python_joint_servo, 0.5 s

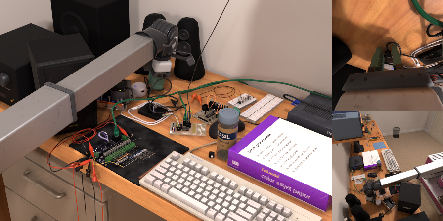R joints 85 92 339 329 8 -94 -140, 76 -1193 780, 14 6 -99, -82 56 -8, 22. Camera -924 -2 1661, 53 -66 -53, -78 -63 1
arm.servo_j([1.479, 1.607, 0.339, 0.329, 0.144, -1.647, -2.450])
arm.gripper.move(0.022)

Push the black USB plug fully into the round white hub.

arm.servo_j([1.481, 1.601, 0.349, 0.339, 0.178, -1.756, -2.457])
